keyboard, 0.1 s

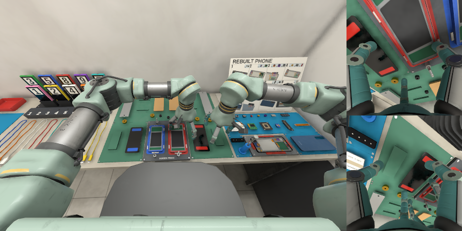R 195 448 300, 0 100 0, -100 0 -4, 99, tips 0 -58 147, 50 29 146, -50 29 147. L 59 484 353, 3 100 1, -100 3 -3, 128, tips 0 72 147, 62 -36 147, -62 -36 147. Base. Head 0 48. Camera 517, 0 75 67, 100 0 0

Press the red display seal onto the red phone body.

L> a1
